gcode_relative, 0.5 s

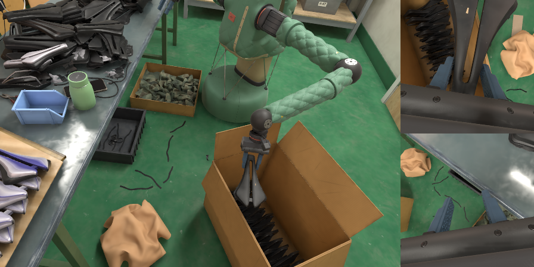R 598 -142 838, 60 5 -80, 8 -100 0, 50. L 765 784 581, 29 29 -91, 74 -67 3, 47. Camera 1424 1138 1506, -47 -49 -73, -78 61 9

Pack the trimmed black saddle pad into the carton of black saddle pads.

T2 G91 G1 X-9.0 Y74.8 Z-84.2 A-0.8 B2.1 C15.8 S37.5
